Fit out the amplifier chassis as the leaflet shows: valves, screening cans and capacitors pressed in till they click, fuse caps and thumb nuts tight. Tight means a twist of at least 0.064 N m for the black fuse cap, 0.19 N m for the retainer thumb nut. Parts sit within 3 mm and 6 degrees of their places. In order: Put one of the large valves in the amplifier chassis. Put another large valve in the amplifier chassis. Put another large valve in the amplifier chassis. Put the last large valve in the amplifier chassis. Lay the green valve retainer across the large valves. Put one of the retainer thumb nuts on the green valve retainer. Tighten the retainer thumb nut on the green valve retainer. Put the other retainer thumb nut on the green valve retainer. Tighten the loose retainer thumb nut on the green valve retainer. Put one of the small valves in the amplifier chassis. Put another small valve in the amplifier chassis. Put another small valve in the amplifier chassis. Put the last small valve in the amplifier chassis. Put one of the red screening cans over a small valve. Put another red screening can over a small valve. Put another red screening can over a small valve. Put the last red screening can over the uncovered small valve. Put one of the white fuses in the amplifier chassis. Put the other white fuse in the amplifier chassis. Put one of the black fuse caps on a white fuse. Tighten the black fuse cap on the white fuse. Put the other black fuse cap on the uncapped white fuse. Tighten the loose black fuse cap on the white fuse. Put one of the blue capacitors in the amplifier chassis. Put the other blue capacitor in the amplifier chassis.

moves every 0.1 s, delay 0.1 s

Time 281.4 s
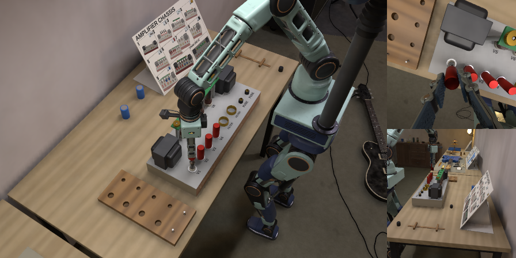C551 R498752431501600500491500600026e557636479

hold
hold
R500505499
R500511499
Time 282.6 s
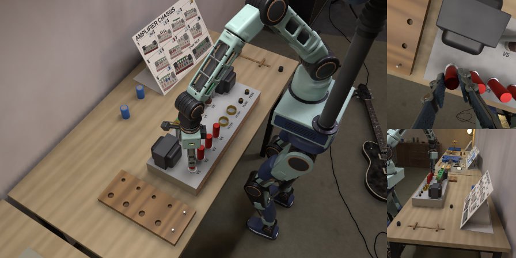C551 R498767432501600500491500600026e551641477

R500506500
R500507500
R500508500
R499508500
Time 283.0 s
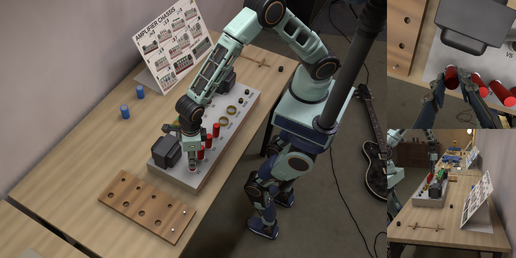C551 R498770432501600500491500600026e550643476

hold
hold
R499501500
R499499500
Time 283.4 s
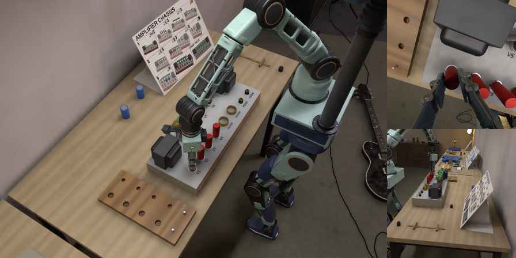C551 R499770431501600500491500600026e549643476

hold
hold
R499498500500499500515
R499498500500499500513
R499499500500500500500
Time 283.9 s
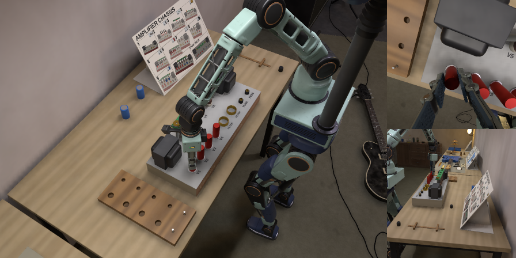C551 R498770431501600500491500600031e550643476

hold
R500494500
R501483500
R501472500
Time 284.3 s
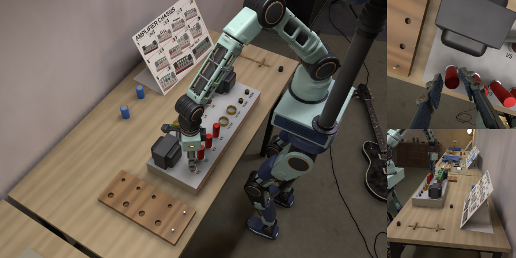C551 R498768431501600500491500600040e550643476

R500466500
R500468500
R501477500
R500487500
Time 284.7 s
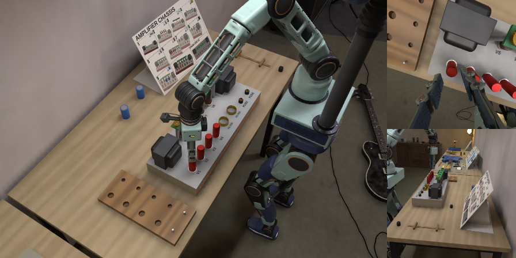C551 R498756432500600500491500600040e556637479

R500495500
R500499500
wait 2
B500501500
B500504500
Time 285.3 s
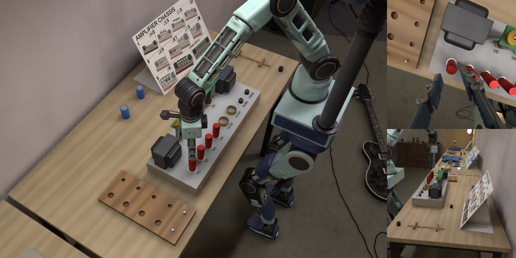C551 R498752431501600500491500600040e557636479

B499507500
B499511500
B499515500
B499519500
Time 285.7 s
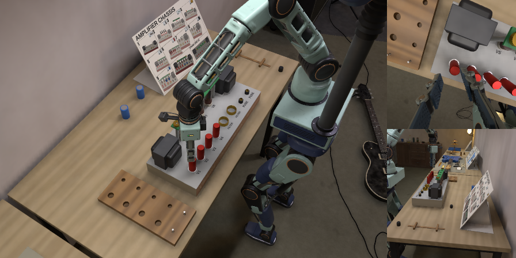C551 R497752429501600500491500600040e556636476

B498522500
B498524500
B498527500
B498530500
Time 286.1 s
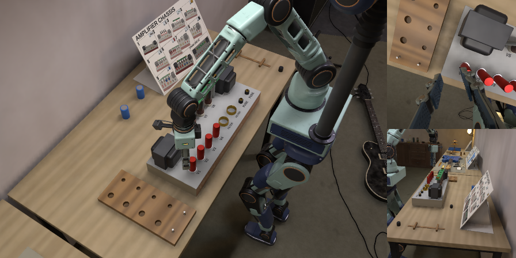C551 R493752420501600500491500600040e551636468

B497533500
B497534500
B497536500
B497536500
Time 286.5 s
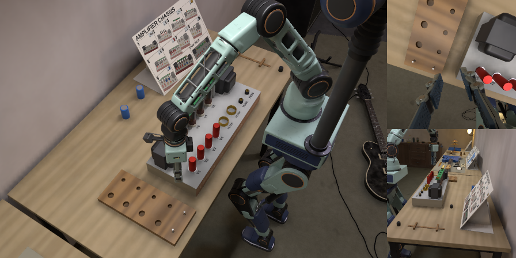C551 R487752408501600500491500600040e545636455

B497537500
B498538500
B498537500
B497537500
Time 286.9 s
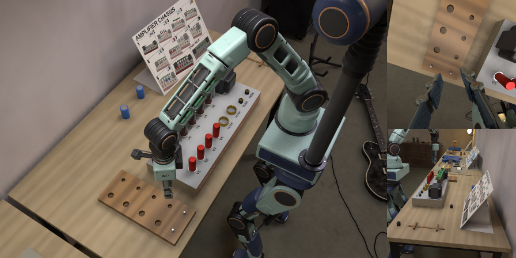C551 R479752393501600500491500600040e538636440

B497537500
B497536500
B497534500
B498532500
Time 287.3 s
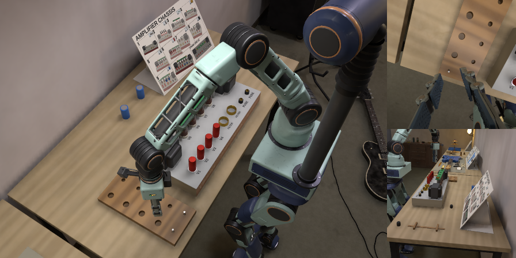C551 R472752378501600500491500600040e530636426

B498530500
B498527500
B498524500
B498521500
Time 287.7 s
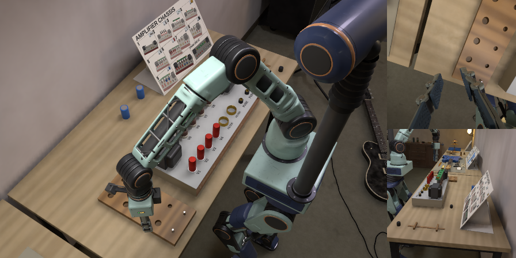C551 R466752366501600500491500600040e524636414

B498518500
B499515500
B500511500
B500507500
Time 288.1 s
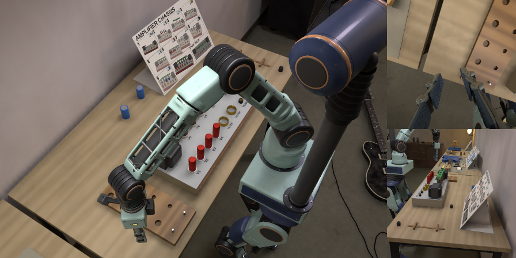C551 R462752359501600500491500600040e521636406

hold
hold
hold
hold
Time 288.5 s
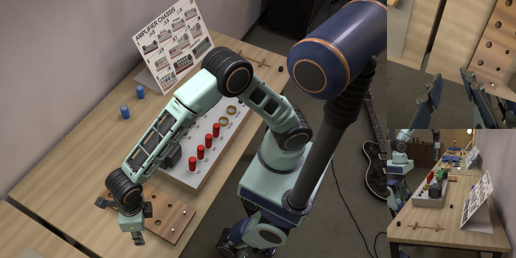C551 R461752357501600500491500600040e520636405

hold
R506508505500504500481
R513518512500508500500
R520528518500511500500
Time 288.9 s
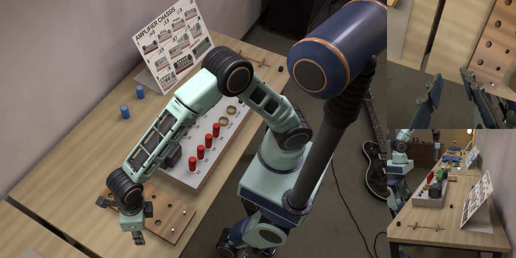C551 R462754358501600500493500600037e520636405

R525534522500514500500
R528538524500516501500
R528538524500516501500
R525534521500513500500
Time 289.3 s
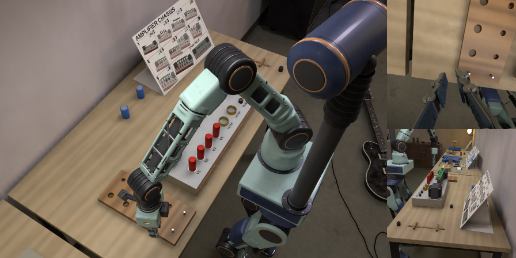C551 R473768367500600500514500599021e522635405

R519529517500510500500
R514523512501508500500
R509515507501505500500
R504507503500502500500
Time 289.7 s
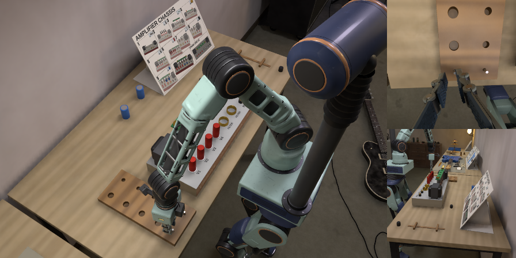C551 R482781375500600500530500595021e520636403

hold
hold
hold
R500508500500500500508
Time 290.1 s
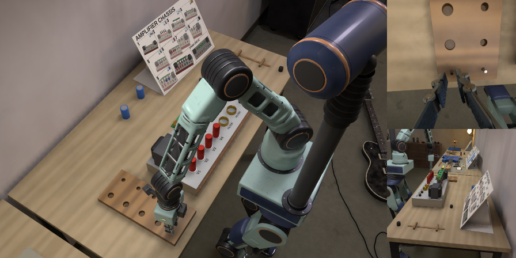C551 R483783376500600500532500595021e520637403

R500514501
R500515501
R500510500
R501506500
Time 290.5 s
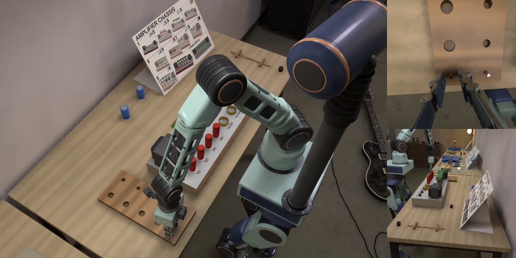C551 R483788376500600500532500595029e517640401

hold
R500500500
hold
R500500500500500500472
R500500500
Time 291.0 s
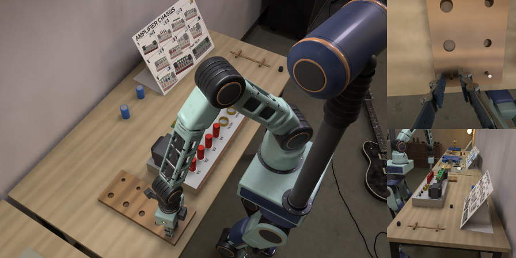C551 R483789376500600500532500595028e516640400

hold
hold
hold
hold
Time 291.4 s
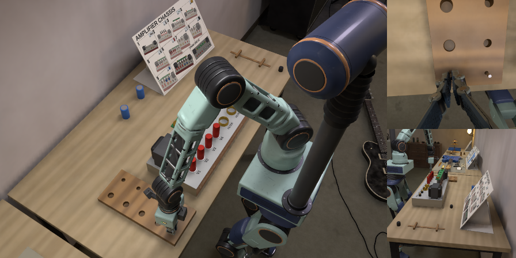C551 R483789376500600500532500595005e516640400

R500498500
R500489501
R501478504
R503470515
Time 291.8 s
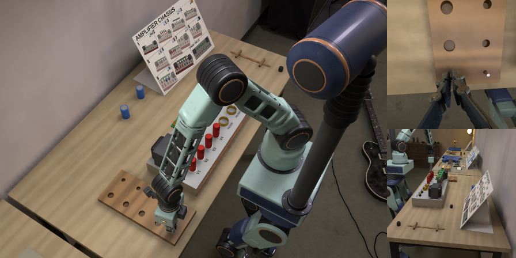C551 R483787376500600500532500595005e517639401

R505467527
R507470537500501499500
R509474543
R509476545500501499500
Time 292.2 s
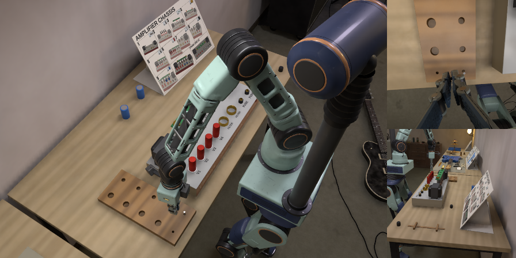C551 R485772389500600500533500595005e528630411

R510476545
R512476544501501499500
R512476544501501500500
R511476544501501500500
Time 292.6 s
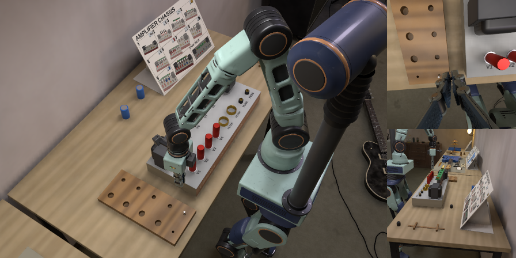C551 R490761409500600500534500594005e542623421

R509476544500501499500
R503477545500501499500
R498480547
R500487549501501499500
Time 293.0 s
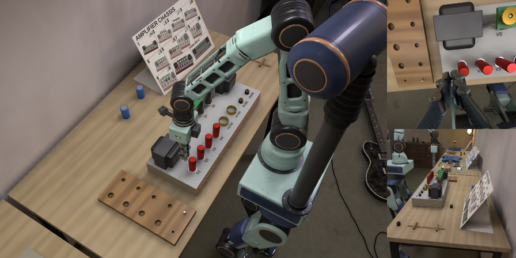C551 R493751430500600499535501594005e556619424

R505493550
R513499549501501500500
R519502548
R524504546501501500500
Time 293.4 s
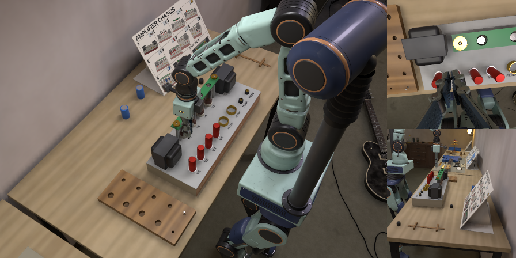C551 R496748452500600499536501593005e558619427

R528505543501502500500
R532506540
R535506539
R536507536501501499500
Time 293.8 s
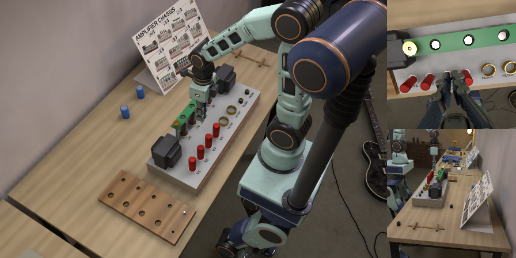C551 R510750471499600499538501592005e560619431

R538508534
R537510535501501500500
R535511537501501500500
R532512539501501499500
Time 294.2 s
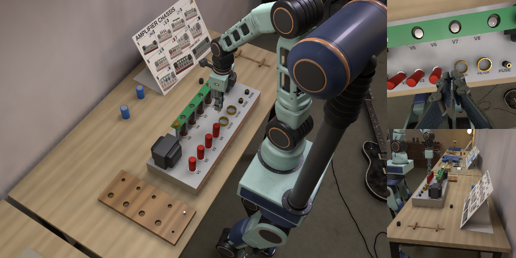C551 R526754486499600500539501592005e560619435

R531513539
R532513540501501500500
R532512538501502500500
R529512533
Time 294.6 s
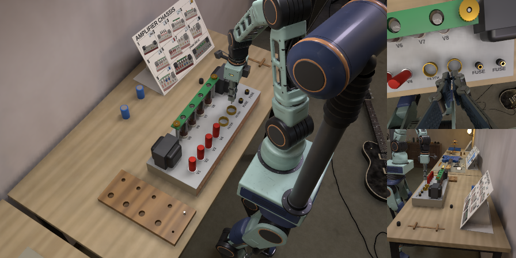C551 R540760504499600499541501591005e557622446

R524512527
R517510519
R510508512
R505505506
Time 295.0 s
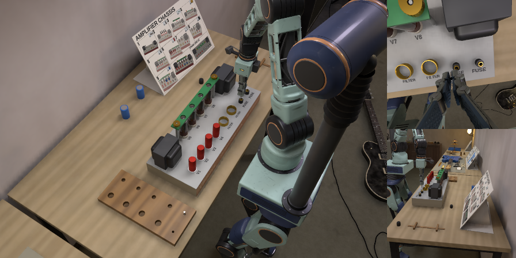C551 R549764514500600500542501591005e556626457

hold
hold
hold
R499504503
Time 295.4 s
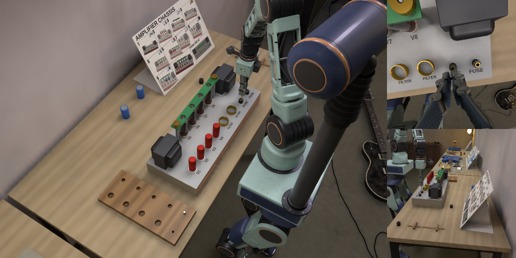C551 R551766515500600500541500591005e556627459

R498508506
R499507505
R500505501
R500504500
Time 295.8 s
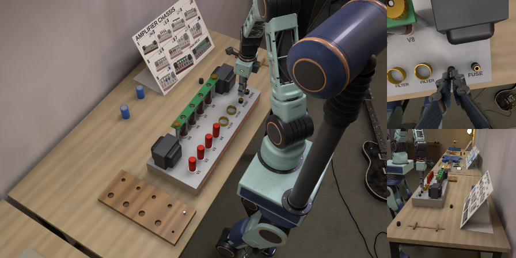C551 R550768517500600500541500591005e555629462

R500505500
R500508500
R500510500
R500511500
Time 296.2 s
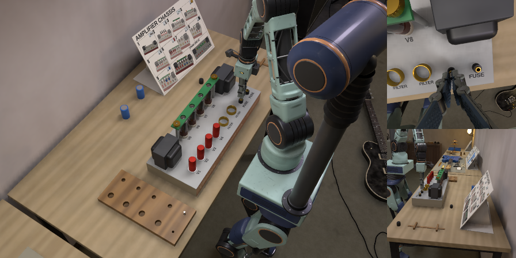C551 R550771517500600500542500591005e555630463

R500510500
R500506500
hold
hold
R500501501500501500514
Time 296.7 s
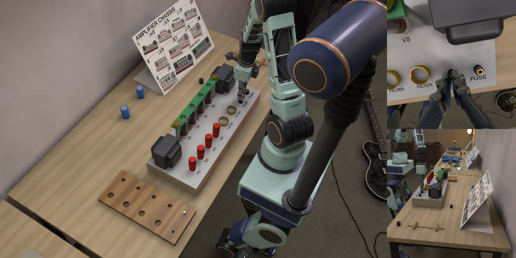C551 R550774517500600500541500591005e554631466

hold
R500500500500500500500
hold
R499494499
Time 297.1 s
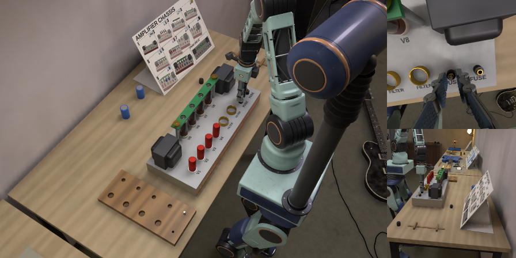C551 R550774517500600500542500591020e554631466

R497483498
R488477492
R475477482
R465482474
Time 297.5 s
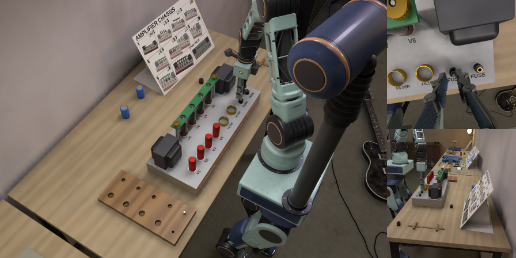C551 R548768515500600500542500591020e554628461

R460487468500501500500
R459491466499501500500
R460491464499501500500
R462491463
